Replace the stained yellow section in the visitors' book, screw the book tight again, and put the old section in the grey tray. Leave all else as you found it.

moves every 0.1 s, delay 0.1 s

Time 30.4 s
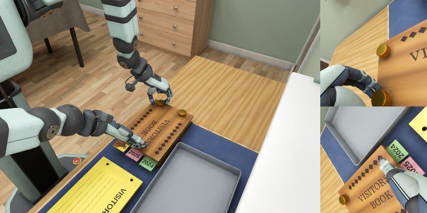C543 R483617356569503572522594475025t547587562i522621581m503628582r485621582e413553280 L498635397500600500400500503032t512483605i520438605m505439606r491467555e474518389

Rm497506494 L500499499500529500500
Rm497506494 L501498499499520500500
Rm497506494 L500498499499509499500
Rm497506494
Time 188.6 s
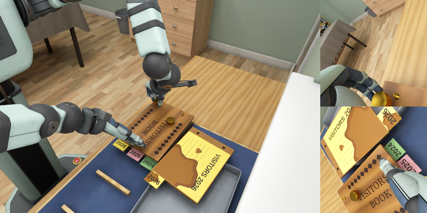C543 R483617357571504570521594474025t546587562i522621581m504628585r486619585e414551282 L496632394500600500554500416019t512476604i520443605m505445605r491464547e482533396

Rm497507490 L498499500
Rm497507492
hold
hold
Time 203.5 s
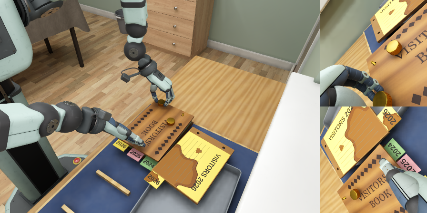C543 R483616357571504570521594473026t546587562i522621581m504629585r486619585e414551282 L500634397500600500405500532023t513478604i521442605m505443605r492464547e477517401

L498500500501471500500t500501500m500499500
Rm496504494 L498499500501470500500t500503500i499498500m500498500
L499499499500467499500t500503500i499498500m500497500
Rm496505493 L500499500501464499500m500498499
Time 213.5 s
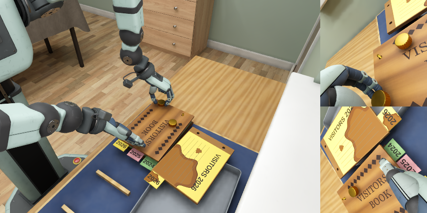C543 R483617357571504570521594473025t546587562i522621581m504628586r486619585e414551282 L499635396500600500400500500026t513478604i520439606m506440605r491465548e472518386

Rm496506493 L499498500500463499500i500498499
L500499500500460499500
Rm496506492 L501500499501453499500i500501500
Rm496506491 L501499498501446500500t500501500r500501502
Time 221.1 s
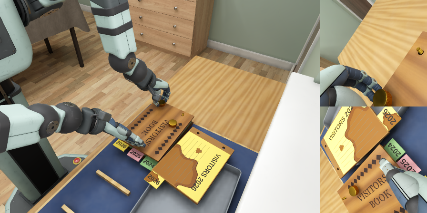C543 R483617357571504570521594474025t546587562i522621581m504628585r486619585e414551282 L499634396500600501420500440020t514475604i520440605m505444604r492466551e467520375

L500500500499538500500e509498516
Rr500499500 L500501500499535500500i500507499r500499498
L499500499499533500500
Rr500503496 L499500499499531500500
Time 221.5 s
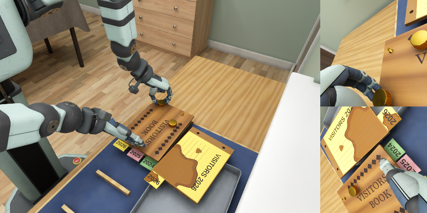C543 R483617357571504570521594473025t546587562i522621581m504629586r486618587e414551282 L499634397500600500400500492020t514474603i520439605m505443605r492466549e472518386

L500500499499530500500e516499548
L500500499499528500500r500499499
L500500499499518500500
hold
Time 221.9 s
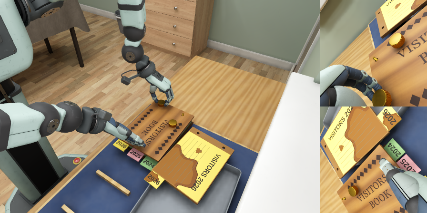C543 R483617357571505570521594473025t546587562i522621581m504629586r486619585e414551282 L499635397500600500405500532020t513474603i520440605m505443605r492465548e478518403

L499500498
hold
Lt500493498i499504499m500504499
Rm497505494 Lt500498500i500501500m500501500
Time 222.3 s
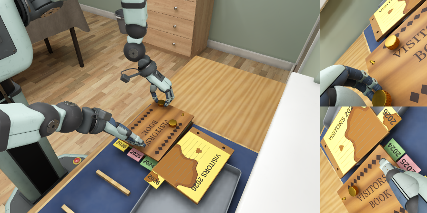C543 R483617357571504570521594473025t546587562i522621581m504629586r486619585e414551282 L499635397500600500406500535020t512475603i520441605m505443605r492465547e478518404

L499500499500498500500t501500500i500499500m500499500
L498500499500487500500t501500500e496498484
L498500499501476501500t501500500i500499500m500499500
Rr500499500 L498499499501472501500t500501500i500499500m500499500
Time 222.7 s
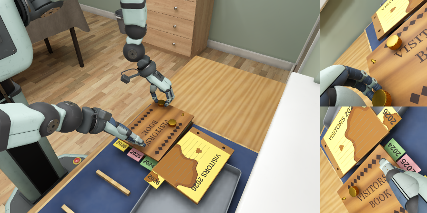C543 R483617357571504570521594473025t546587562i522621581m504629586r486619585e414551282 L499635397500600499403500523023t512476604i520439605m504441605r492465547e476517397

Rm496504494r499502497 L498499499501470500500t500502500i500498500m500499500e485504454
L499499500501466499500i500498500
Rm496505493 L500499500501463499500m500500499
Rm496506492r500503496 L500499500501461499500
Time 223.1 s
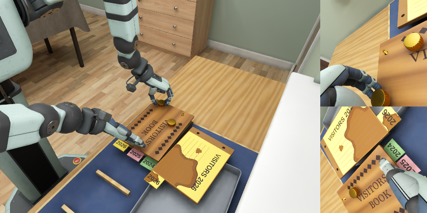C543 R483617357571504570521594473025t546587562i522621581m504628586r485619586e414551282 L499635396499600500403499477027t512477604i520437605m504439605r492465547e469519379

L500499499501454499500i500501500
L500499499501447500500t500504500m500499500r500501504
Rm496506492 L501499498501444500500i500502500m501499501r500502505
L501499499501443500500t500504501r500502505
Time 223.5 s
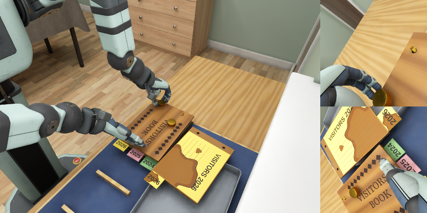C543 R483617357571504570521594473025t546587562i522621581m504628586r486619585e414551282 L499634396500600500441500419028t512479604i520437605m505439604r492465550e467521375

L500499499501443500500r500500504
L500500499500444500500
L500500500500444500500t500501500r500500502
L500499500500449501500
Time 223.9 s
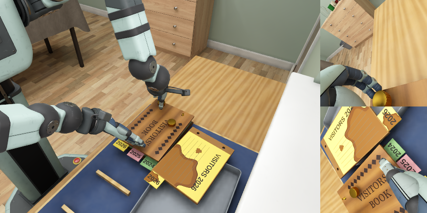C543 R483617357571504570521594474025t546587562i522621581m504629586r486619585e414551282 L500634395501600500521500402031t512482605i520439605m505438605r492466554e475527382

L500499501500469501500
L499499501500489500500
hold
hold
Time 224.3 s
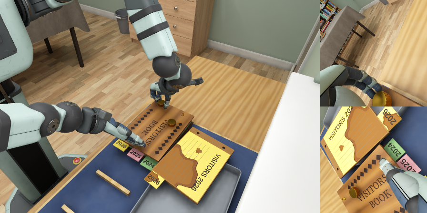C543 R483617357571504570521594473025t546587562i522621581m504629586r485619585e414551282 L500634395500600500557500418032t512483604i520438605m505438605r492467555e478530387

Lt500498500i500502500m500502500
L500500500500501500500t500495500i500505500m500505500
Rm497506492 Lm500505500
Lt500495500i499500500m500505500
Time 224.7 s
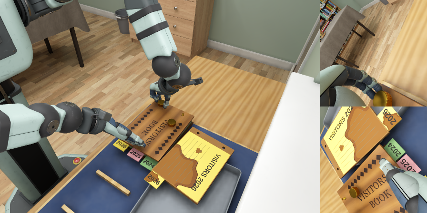C543 R483617357571504570521594473025t546587562i522621581m504629586r485619585e414551282 L500634395500600500556500417025t512479604i521441605m505442605r492467555e478530387

L499499499500501500500t500499500i499501500m500501500
Rm496506492 L499500499500505500500t501496499i499503499m500502499r500500499
L499500500500524500500t501492498i500506499m500505498r500500498
L498500500500544500500t501489497i499507499m500506498r500500497
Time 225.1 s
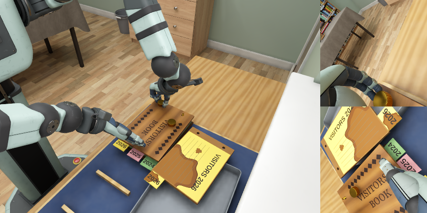C543 R483616357571504570521594473025t546587562i522621581m504629586r485619585e414551282 L500634395500600500550500413022t513477604i520441605m505443605r492467555e476528384

Rm496506491 L498500501500554500500t500492498m500505498
Rm496507490r500499500 L498500501500557500500t500495499i499504499m500503499r500500498
Rm496506491r500502497 L498500501499557500500r500500498
L498501502499557500500i500504499r500500498
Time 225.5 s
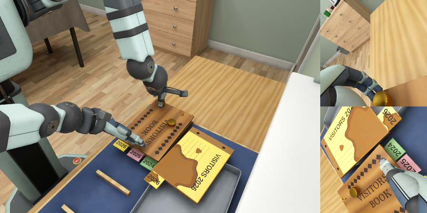C543 R483616357571504570521594474026t546587562i522621581m504629585r486618587e414551282 L499634395500600501473501404021t514476604i519441605m505443605r492467552e468522375

Rm496506492 L498501502499557500500t499493498i500505499r500500498
L499501501499555500500t499492498i500506499m500503499r500500498
L499501501499546500500t498491497m500504498r500499498
Rm496506491 L499501501499539500500i499507498e509498515
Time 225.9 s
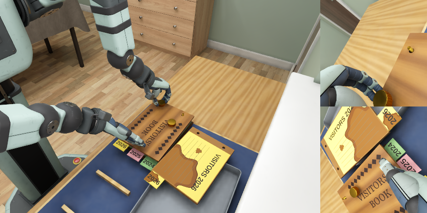C543 R483616357571504570521594474025t546587562i522621581m504629586r486619585e414551282 L499634396500600500411500454021t514476604i520441605m505443605r492466549e468519377

Rm496506492 L499501501499535500500m500505499
Rm496505494 L499501500499533500500r499499499
Rm496504494 L499501500499531500500
L499501501499530500500
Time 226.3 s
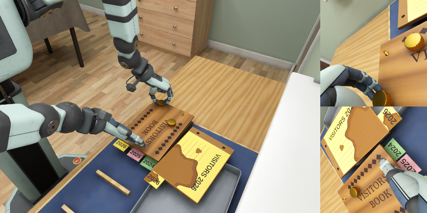C543 R483617357571504570521594474025t546587562i522621581m504629587r486619585e414551282 L499634396500600500400500509020t512475603i520441605m505443605r491465548e474517391

Rm496507490 L500500500499528500500
L500500500499518500500
L499500500499508501500
Rm495505492 L499500499500502501500t500496499i499504499m500503499r500499499
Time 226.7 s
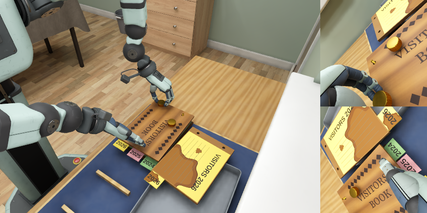C543 R483616357571504570521594473026t546587562i522621581m504629586r486619585e414551282 L499634397500600500407500536020t512476603i520442605m505443605r491465547e478518404

Rm495506491 Lt501495499i499505499
Lt501493498
Lt501494499
Lt500498500i500502500m500501500
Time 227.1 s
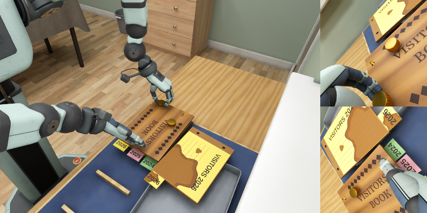C543 R483616357571504570521594473025t546587562i522621581m504629585r486619585e414551282 L500634397500600500407500536021t512476604i520442605m505443605r491464546e478518404

L498500500500498500500t500501500i500499500m500499500
L498500500500488500500
L498501500500477501500t500501500i500499500m500499500e492498468
L498500499501471501500t500501500i500499500m500499500
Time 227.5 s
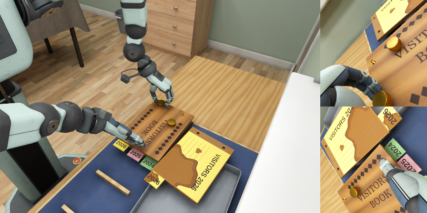C543 R483616357571504570521594473026t546587562i522621581m504629585r486619585e414551282 L499635397500600499403500524024t512477604i520440605m505441605r491464546e476517397

Rr500499500 L498499500501470500500t500503500i500498500m500498500
Rm496506491r500502497 L499499500501467499500
L499499500501464499500
L500498499501461499500
